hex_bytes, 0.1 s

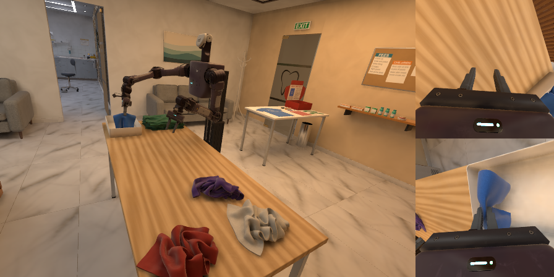R -618 471 1554, 8 87 -49, -45 47 76, 8. L -205 461 1276, -30 94 -17, -94 -27 20, 40. Base. Camera 1423, 4 36 93, 99 -11 0

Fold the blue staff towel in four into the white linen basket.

800800800800800800F3F800800800800800800A1C800800800
